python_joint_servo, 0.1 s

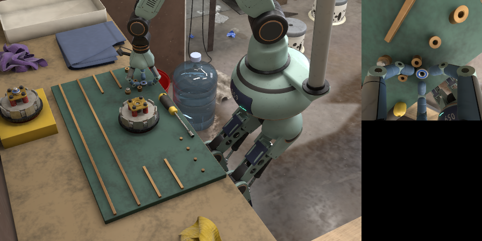R joints 24 25 118 9 29 139, 369 -172 23, 0 0 -100, -98 -17 0, 34, tips 0 -25 132, 21 12 133, -22 13 133. Torso joints 228. Base. Camera 785 989 940, -33 -67 -67, -90 44 0
arm.servo_j([0.410, 0.435, 2.054, 0.151, 0.498, 2.430])
arm.gripper.move(0.034)
arm.move_thumb(0.000, -0.025, 0.132)
arm.move_index(0.021, 0.012, 0.133)
arm.move_middle(-0.022, 0.013, 0.133)
torso.move(0.228)
base.move(0.000, 0.000, 0.000)

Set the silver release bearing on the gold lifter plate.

arm.servo_j([0.410, 0.434, 2.056, 0.152, 0.497, 2.429])
arm.gripper.move(0.032)
arm.move_thumb(0.000, -0.022, 0.132)
arm.move_index(0.019, 0.011, 0.132)
arm.move_middle(-0.020, 0.011, 0.133)
